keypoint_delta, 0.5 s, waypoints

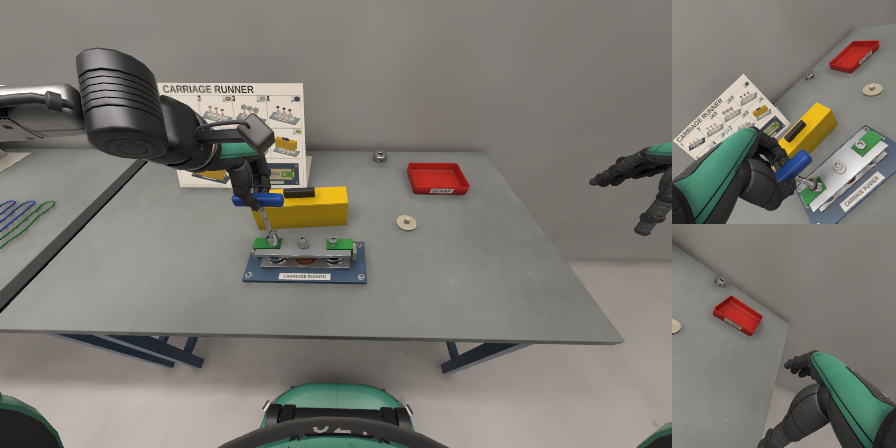R 487 268 279, 0 100 1, 17 -1 99, 96, tips 15 -12 123, 21 106 124, 4 106 125, -13 107 122, -28 104 102. L -139 273 294, 2 100 0, -17 0 -99, 14, tips 15 -31 124, 20 -62 124, 4 -59 125, -12 -57 121, -27 -59 110. Base. Camera 1290, 0 76 65, 100 0 0

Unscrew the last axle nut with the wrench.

R500500500t500500500i500500500m500500500r500500500l500500500 L500503500502499515497499486t495477491i501512497m501509496r501505498l500500500 B500500500
